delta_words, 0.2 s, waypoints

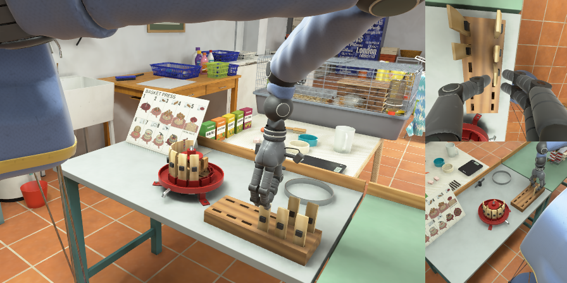R 170 469 830, -3 100 -5, -58 -6 -81, 22, tips 0 -23 176, 15 22 178, -15 21 179. Base. Camera 1415, 1 34 94, 100 -4 0

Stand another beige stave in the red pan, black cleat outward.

R down 13 tipaway 0 open 1t500499500i500500500m500501500 B500500500
